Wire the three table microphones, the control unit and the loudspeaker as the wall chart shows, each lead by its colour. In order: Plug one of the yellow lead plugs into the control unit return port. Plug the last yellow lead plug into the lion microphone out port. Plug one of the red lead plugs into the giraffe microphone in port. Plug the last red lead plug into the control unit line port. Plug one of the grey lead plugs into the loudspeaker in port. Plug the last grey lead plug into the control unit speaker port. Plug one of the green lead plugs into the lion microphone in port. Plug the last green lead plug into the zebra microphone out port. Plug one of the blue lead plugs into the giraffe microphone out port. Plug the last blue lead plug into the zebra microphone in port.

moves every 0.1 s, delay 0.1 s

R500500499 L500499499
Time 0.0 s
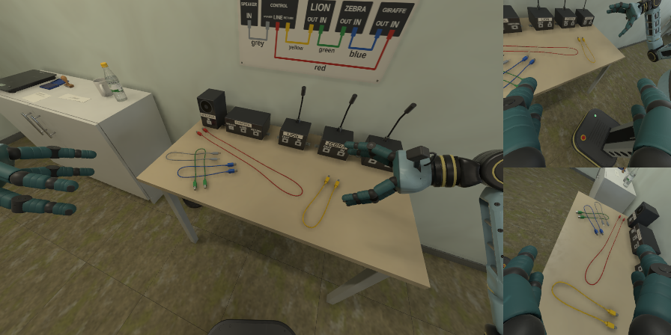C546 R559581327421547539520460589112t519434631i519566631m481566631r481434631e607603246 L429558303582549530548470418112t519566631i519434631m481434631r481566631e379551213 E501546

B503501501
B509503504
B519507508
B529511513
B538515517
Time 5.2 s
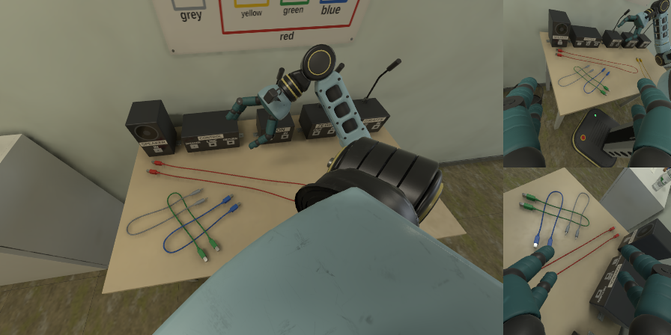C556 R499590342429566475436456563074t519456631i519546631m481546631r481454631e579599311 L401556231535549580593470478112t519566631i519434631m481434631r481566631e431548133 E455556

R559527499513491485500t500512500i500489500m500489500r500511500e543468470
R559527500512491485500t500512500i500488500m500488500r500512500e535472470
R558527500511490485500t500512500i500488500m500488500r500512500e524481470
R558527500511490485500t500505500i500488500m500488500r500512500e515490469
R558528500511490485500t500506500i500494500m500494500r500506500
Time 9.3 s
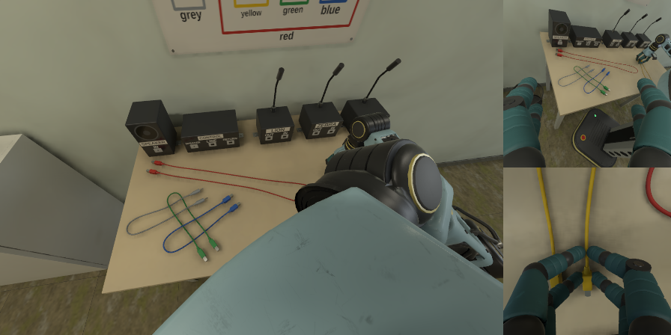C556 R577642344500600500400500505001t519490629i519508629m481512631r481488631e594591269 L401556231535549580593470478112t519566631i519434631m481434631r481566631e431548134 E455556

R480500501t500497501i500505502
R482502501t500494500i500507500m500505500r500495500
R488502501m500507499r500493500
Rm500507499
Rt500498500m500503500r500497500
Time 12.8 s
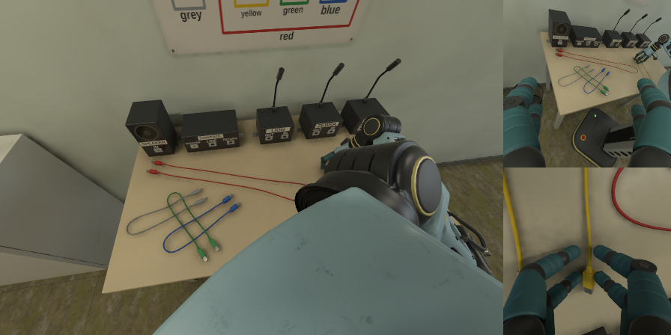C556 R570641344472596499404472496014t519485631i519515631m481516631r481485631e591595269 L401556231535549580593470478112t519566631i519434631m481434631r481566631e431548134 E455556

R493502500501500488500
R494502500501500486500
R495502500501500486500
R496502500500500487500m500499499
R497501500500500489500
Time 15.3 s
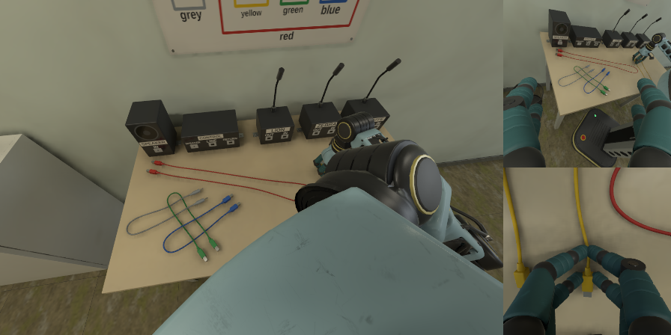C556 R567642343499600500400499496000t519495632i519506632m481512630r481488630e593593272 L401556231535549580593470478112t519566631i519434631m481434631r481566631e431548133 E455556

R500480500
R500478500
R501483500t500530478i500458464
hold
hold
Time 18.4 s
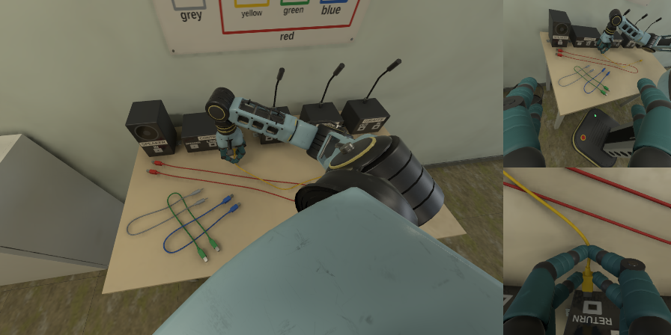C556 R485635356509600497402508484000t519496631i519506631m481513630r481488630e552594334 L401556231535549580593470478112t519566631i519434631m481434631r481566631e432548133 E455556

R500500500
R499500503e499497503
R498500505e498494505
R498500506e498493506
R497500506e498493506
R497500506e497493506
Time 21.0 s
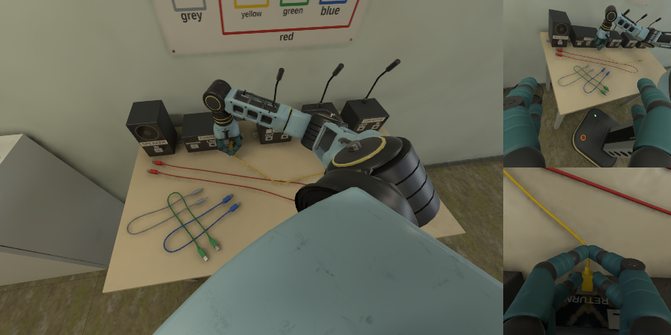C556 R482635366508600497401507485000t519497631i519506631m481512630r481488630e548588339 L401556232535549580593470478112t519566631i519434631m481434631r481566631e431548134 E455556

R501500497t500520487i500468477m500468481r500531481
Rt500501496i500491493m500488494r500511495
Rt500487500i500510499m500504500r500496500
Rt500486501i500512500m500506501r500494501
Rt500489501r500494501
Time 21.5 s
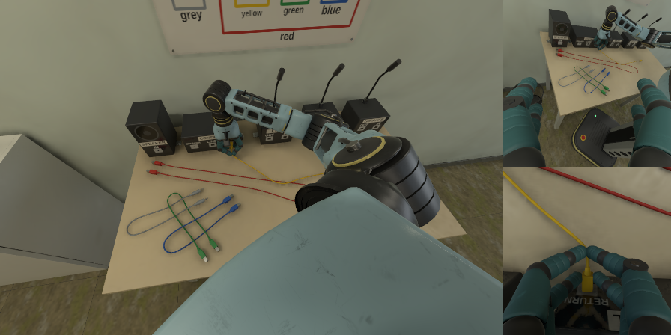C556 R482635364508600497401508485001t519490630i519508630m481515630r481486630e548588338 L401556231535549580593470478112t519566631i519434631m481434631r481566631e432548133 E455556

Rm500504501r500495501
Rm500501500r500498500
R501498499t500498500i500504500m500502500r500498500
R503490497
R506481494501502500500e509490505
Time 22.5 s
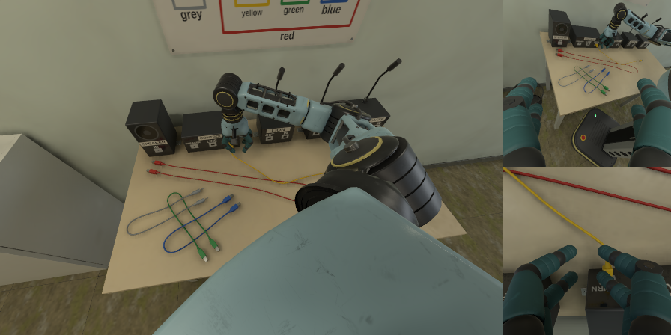C556 R493628363505600505400505501024t519480631i519520631m481520631r481480631e563581339 L401556231535549580593470478112t519566631i519434631m481434631r481566631e432548133 E455556

R550501503511520505500
R550501503511520505500
R548500503511519506500
R547500502510519507500e522392490
R547499502510519508500
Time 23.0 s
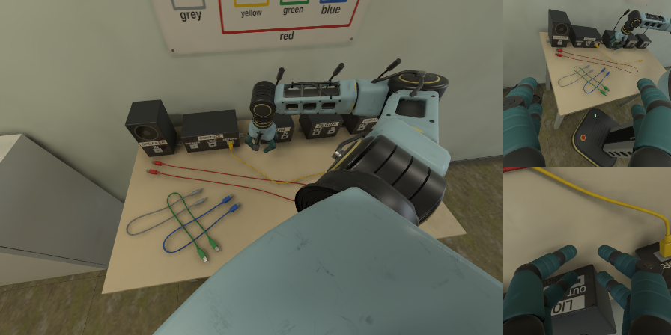C556 R511628365501598520404496527024t519480631i519520631m481520631r481480631e581560335 L401556231535549580593470478112t519566631i519434631m481434631r481566631e431548133 E455556

R549499501508519508500
R550499501506519508500
R549499498500519506500
R548500494494519505500
R547500490488518503500
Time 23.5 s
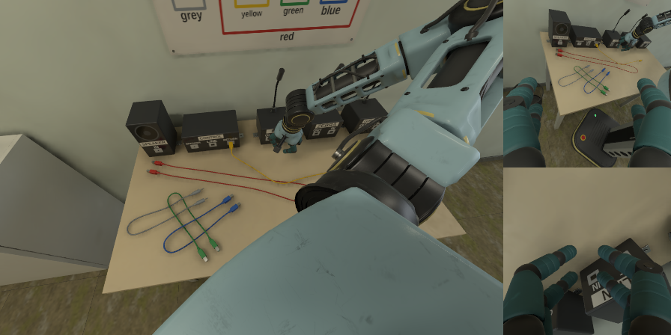C556 R531629365498596529416483551024t519480631i519520631m481520631r481480631e583525327 L401556231535549580593470478112t519566631i519434631m481434631r481566631e431548133 E455556

R546501489486518502500
R545501489484517500500
R544501488484517500500
R544501488484517499500
R545502488484518498500
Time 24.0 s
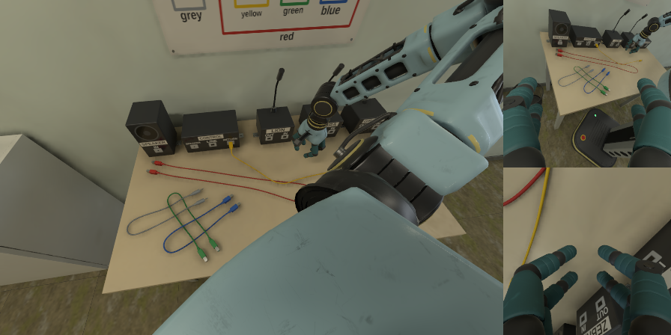C556 R551629360501600509433494574024t519480631i519520631m481520631r481480631e584516320 L401556231535549580593470478112t519566631i519434631m481434631r481566631e431548133 E455556

R545503488484518497500
R545503489484518496500
R545504489484517495500
R545504489485517495500
R541506490486518494500
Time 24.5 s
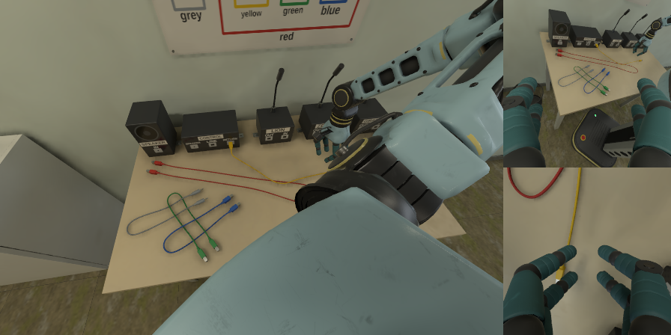C556 R572631354504598483457517589024t519480631i519520631m481520631r481480631e587518318 L401556231535549580593470478112t519566631i519434631m481434631r481566631e431548133 E455556

R535507492488518494500
R524510495491516494500
R514510497494513495500
R505508499497508496500
hold
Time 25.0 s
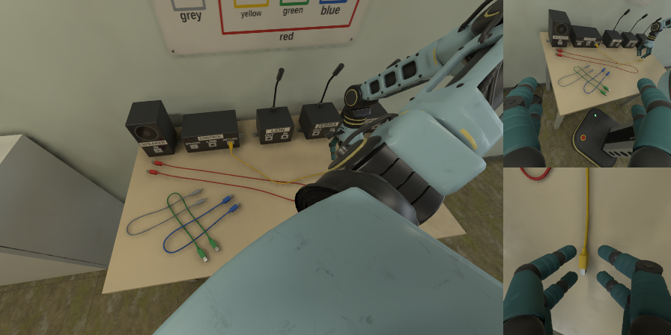C556 R582634352506595470478531592024t519480631i519520631m481520631r481480631e587522321 L401556231535549580593470478112t519566631i519434631m481434631r481566631e431548133 E455556

R500501500
hold
hold
R498503499t500504500i500495500m500495500r500505500
R495507499500501500500
R493510498t500501500i500499500m500498500r500501500
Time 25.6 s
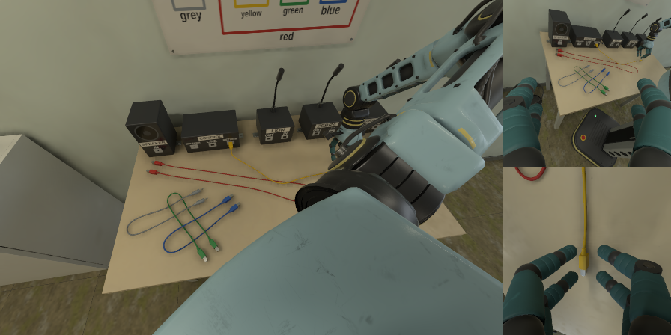C556 R582635352507595469480532593020t519482631i519519631m481518631r481482631e587523322 L401556231535549580593470478112t519566631i519434631m481434631r481566631e431548133 E455556

R493511499500502500500t500506498i500490497m500489497r500510497
R495511498t499500500i500499500m500499500r500501500
R497510499t500505498i500492497m500492497r500508497
R499507499t500499501i500503501m500503501r500497501
R500505499t500499501m500503501
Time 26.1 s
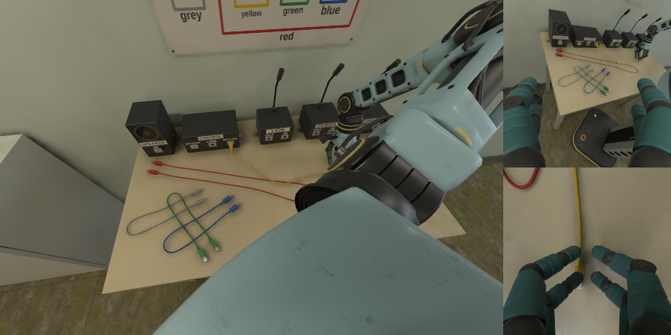C556 R579640352506595469482532593009t519486630i519512629m481511630r481488629e587527324 L401556231535549580593470478112t519566631i519434631m481434631r481566631e431548133 E455556

R501503497i500504502
R502501494
R502501491r500498501
R502501490
R502502491501500501500
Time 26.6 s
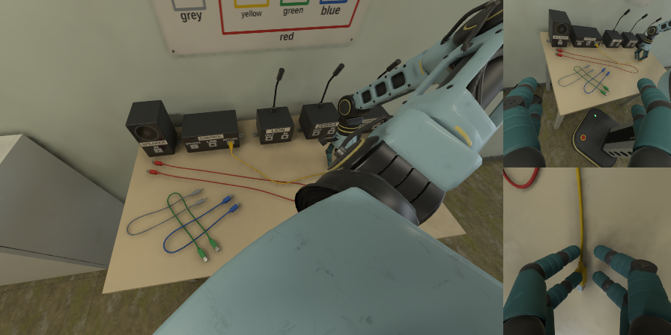C556 R580641350506595469482532593015t518485631i519516631m481515631r481486630e587527324 L401556231535549580593470478112t519566631i519434631m481434631r481566631e431548133 E455556

R502502492503500501500r500499501
R502501491505500501500r500499501
R502501491508500501500
R501502492510500502500
R502502493513500503500r500501500
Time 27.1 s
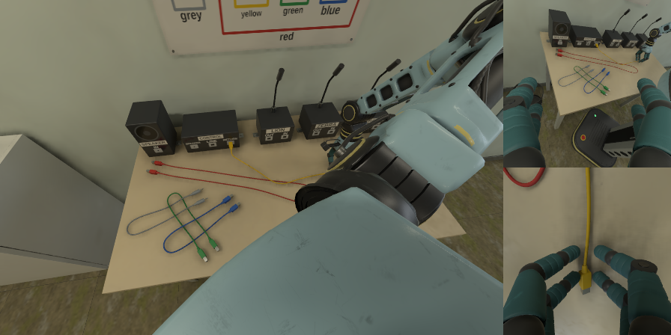C556 R580641346505597475481525595015t518485631i519516631m481515631r481483632e587524322 L401556231535549580593470478112t519566631i519434631m481434631r481566631e431548133 E455556

R501502494514500503500
R501502495514500503500
R501501496513500502500
R501501496511500502500
R500501497507500502500
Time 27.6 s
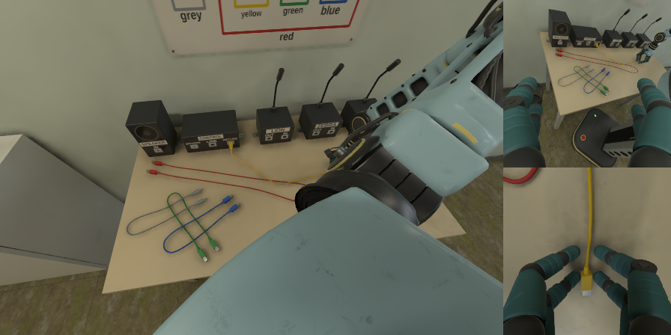C556 R581642345501600494481506598015t518485631i519516631m481515631r481484632e587518318 L401556231535549580593470478112t519566631i519434631m481434631r481566631e431548133 E455556

hold
R500500500
Rt500505500i500495500m500495500r500506500
hold
Rt500505500i500495500m500495500r500504500
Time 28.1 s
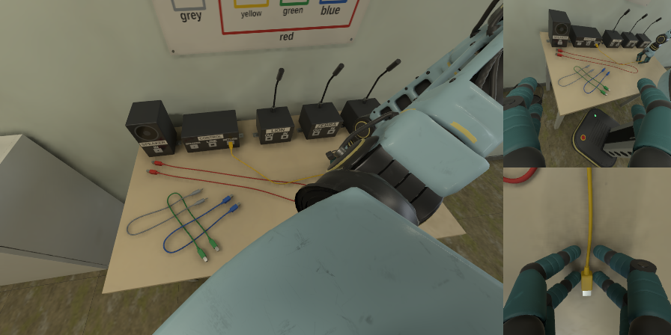C556 R581643344500600499481501598011t518487631i519514631m481514631r481485632e586517317 L401556231535549580593470478112t519566631i519434631m481434631r481566631e431548133 E455556

Rt500505500i500495500m500500499r500501499
Rt500505500i500495500m500500499
Rt500505500i500495500
Rt500506500i500494500
Rt500507499i500495499
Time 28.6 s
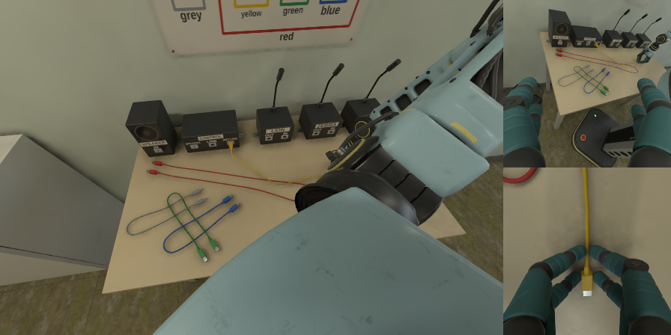C556 R581642345500600499481501598001t518492632i519509632m481515631r481485632e586517317 L401556231535549580593470478112t519566631i519434631m481434631r481566631e431548133 E455556

Rt500513493i500481490m500482492r500519492
Rt500524484i500465476m500466480r500535479
Rt500532477i500455462m500456468r500544467
R500499500
R500496499i500457464m500458468
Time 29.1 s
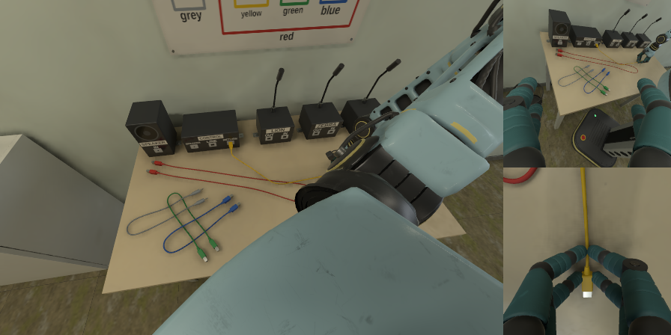C556 R581643345500600499481501598000t518493632i519508632m481512631r481488631e587517317 L401556231535549580593470478112t519566631i519434631m481434631r481566631e431548133 E455556

R500491500
R500485500
R500480500
R501477499
R501483499
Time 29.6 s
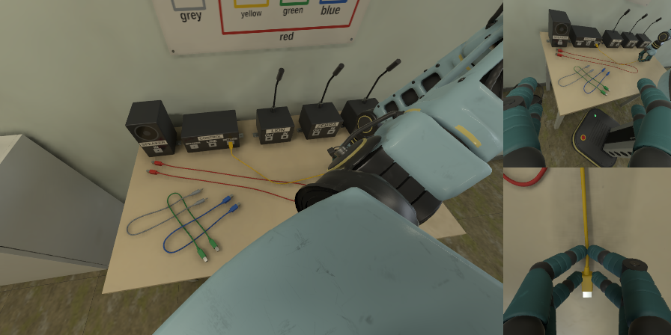C556 R581637345500600499481501598000t518493632i519508632m481512631r481488631e587514314 L401556231535549580593470478112t519566631i519434631m481434631r481566631e431548133 E455556

R500491499
hold
hold
R494499504502496500500
R488498507504492499500
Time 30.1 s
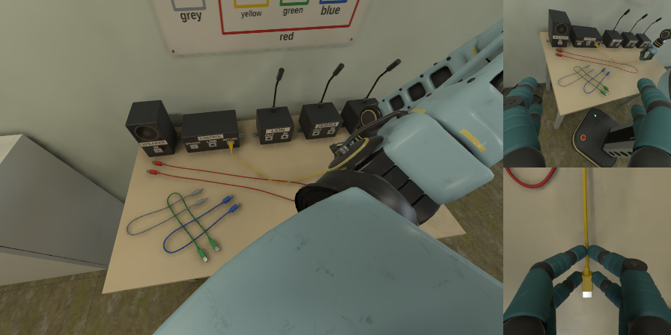C556 R581634344500600499481501598000t518493632i519508632m481512631r481488631e587511311 L401556231535549580593470478112t519566631i519434631m481434631r481566631e431548133 E455556

R479497511507486498500
R474496513509482497500e476489517
R470495515510479497500e467487522
R468496515509478497500e468489521
R467496515509478497500e481495513
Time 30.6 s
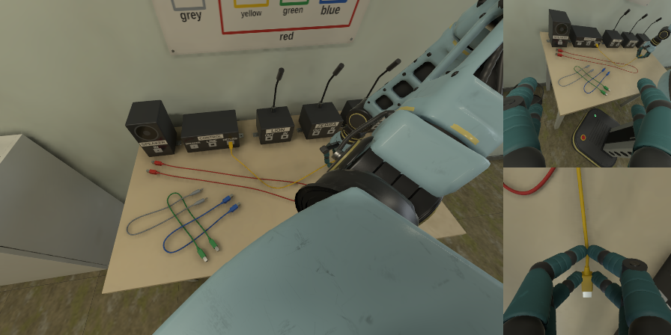C556 R571632350503599510459492591000t518493632i519508632m481512631r481488631e580508316 L401556231535549580593470478112t519566631i519434631m481434631r481566631e431548133 E455556

R467497515509479496500
R469496517510479495500
R470496518510479494500
R470496518509479494500
R469496516507479494500
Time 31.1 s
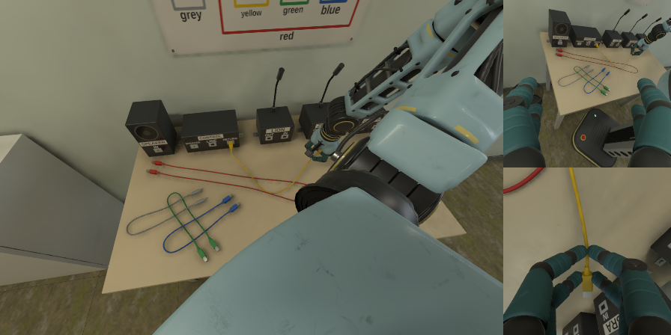C556 R558631357505597524432486572000t518493632i519508632m481512631r481488631e577508319 L401556231535549580593470478112t519566631i519434631m481434631r481566631e431548133 E455556

R469498511502479495500
R469499506497479495500
R469501501492480496500
R469501499489480497500
R469501497488480498500
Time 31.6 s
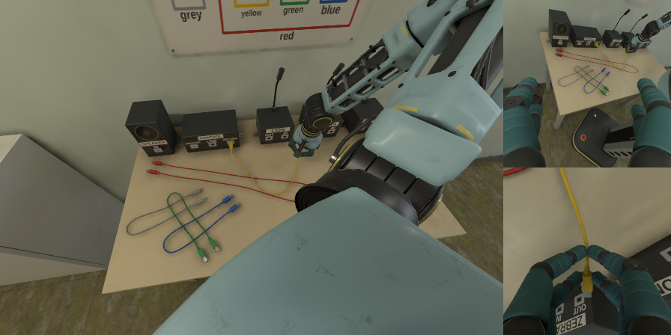C556 R545630361505597524413492548000t519493632i519508632m481512631r481488631e574511324 L401556231535549580593470478112t519566631i519434631m481434631r481566631e431548133 E455556

R469501498488479499500
R469501498488479500500
R470501498487479500500
R470501498487479501500
R470502499488479501500
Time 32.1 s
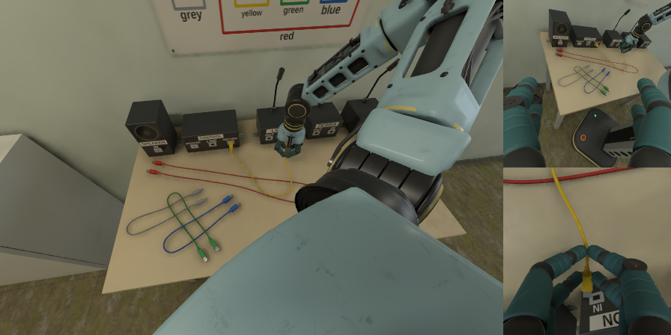C556 R531631360502600507402501520000t519493632i519507632m481512631r481488631e571515331 L401556231535549580593470478112t519566631i519434631m481434631r481566631e431548133 E455556

R472504503489479502500t500528480
R476506507491479502500
R483509512493482503500
R491510514496485502500
R497508511
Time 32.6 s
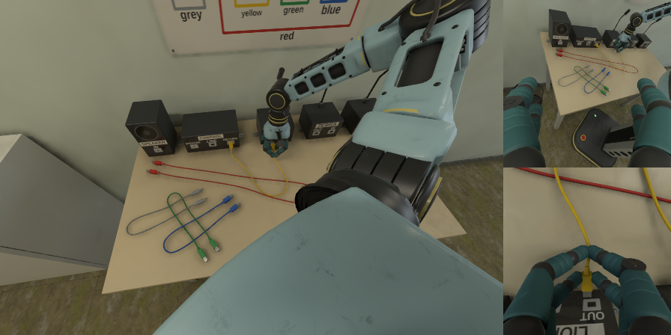C556 R521633362500600492400500491000t519496630i519506631m481512631r481488631e573529337 L401556231535549580593470478112t519566631i519434631m481434631r481566631e431548133 E455556

R500504506500495501500
hold
R500499500
hold
hold
hold
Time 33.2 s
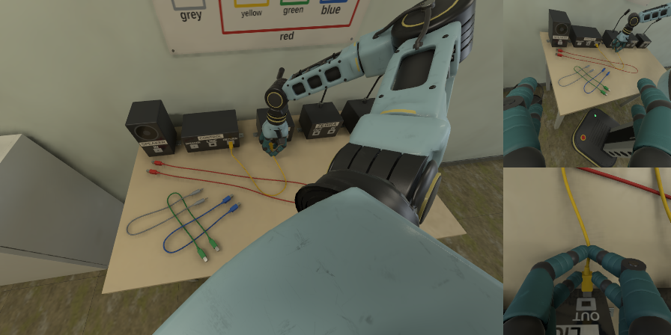C556 R520635364500600491401499484000t519496630i519506631m481512631r481488631e573534338 L401556231535549580593470478112t519566631i519434631m481434631r481566631e431548133 E455556

hold
R501499501
R501499504
R501499506499500500500
R500499506
R500500506
R500499506
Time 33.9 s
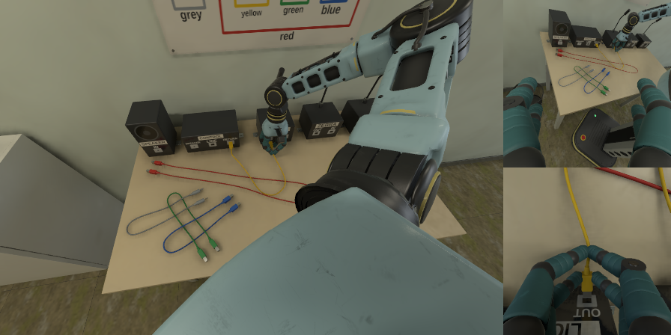C556 R520635366500600491401499484000t519496630i519506631m481512631r481488631e573535339 L401556231535549580593470478112t519566631i519434631m481434631r481566631e431548133 E455556

R500500506
R499499507
R499500507
R499499507
R500500508
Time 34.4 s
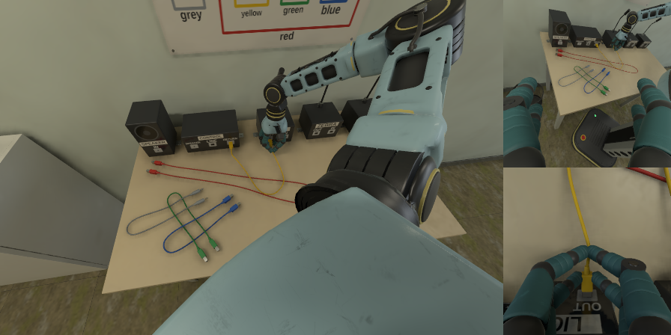C556 R520635369500600490401499485000t519496630i519506631m481512631r481488631e572535340 L401556231535549580593470478112t519566631i519434631m481434631r481566631e431548133 E455556

R499500508
R499500510
R499500511
hold
hold
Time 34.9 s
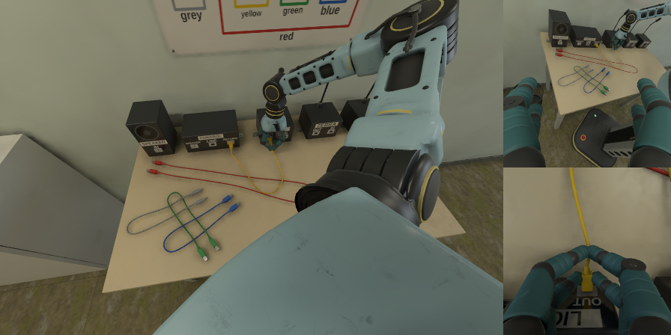C556 R519635371500600490401499485000t519496630i519506631m481512631r481488631e570536342 L401556232535549580593470478112t519566631i519434631m481434631r481566631e431548134 E455556

hold
R500500502
R500500498500500500500i500460466m500459469r500542468
R501500497t500519487i500469477m500467479r500534478
Rt500501496i500492493m500488494r500513493
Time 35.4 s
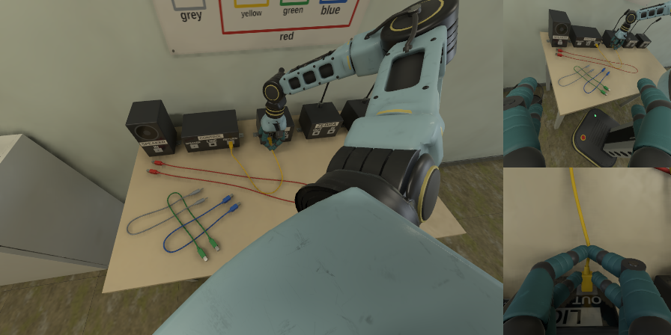C556 R519635371500600490401499485000t519496630i519506631m481512631r481488631e570536341 L401556231535549580593470478112t519566631i519434631m481434631r481566631e431548133 E455556

Rt500488500i500510499m500504500r500496499
Rt500487501i500513500m500506500r500494500
Rt500488501i500515501m500507500r500494500
Rt500494501i500509502m500505501
Rt500499500i500503501m500502500r500499500
